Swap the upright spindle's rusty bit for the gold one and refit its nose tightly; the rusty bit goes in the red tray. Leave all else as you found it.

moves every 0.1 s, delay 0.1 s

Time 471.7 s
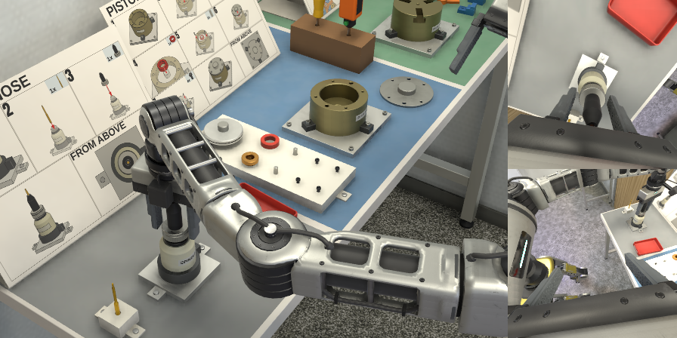C540 R584660482447567448426494567110e649675546 L466720471500600500582500442055e504670410

L500500500500561500500
L500500500500561500500
L500500500500561500500
L500500500500561500500
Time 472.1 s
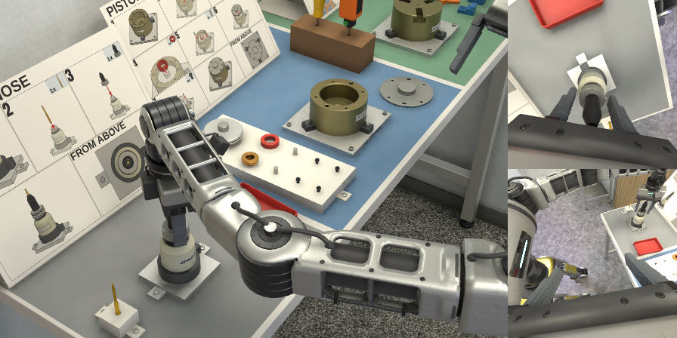C540 R584660482447567448426494567110e649675546 L466720471500600500506500400055e504670409

L500500500500553500475
L500500500500511500500
L500500500500466500500
L500500500500444500500
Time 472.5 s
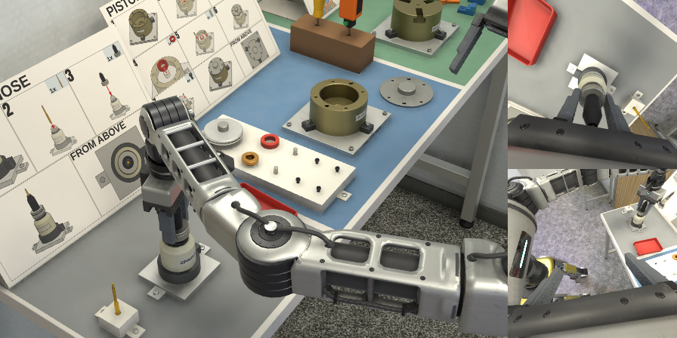C540 R584660483447567448426494567110e649675546 L466720471500600500486500401042e504670409

L500500500500439500500
L500500500500439500500
L500500500500439500500
L500500500500439500500
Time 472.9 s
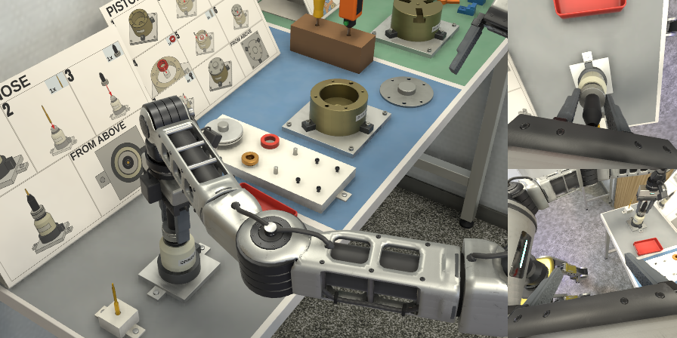C540 R584660482447567448426494567110e649675546 L466720471500600500568500427042e504670410

L500500500500438500500
L500500500500439500500
L500500500500439500500
L500500500500439500500
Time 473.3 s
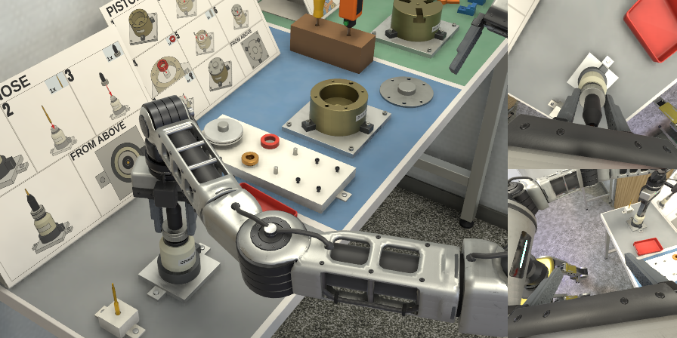C540 R584660482448567448426494567110e649675546 L466720471500600500600500497042e504671410

L500500500500439500500
L500500500501439500500
L500500500501438500500
L500500500500438500500
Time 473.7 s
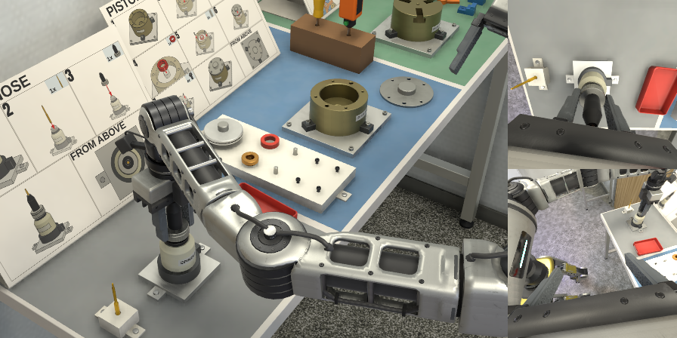C540 R584660483447567448426494567110e649675546 L466720471500600500556500583042e504671410

L500500500500439500500
L500500500500439500500
L500500500500439500500
L500500500500439500500
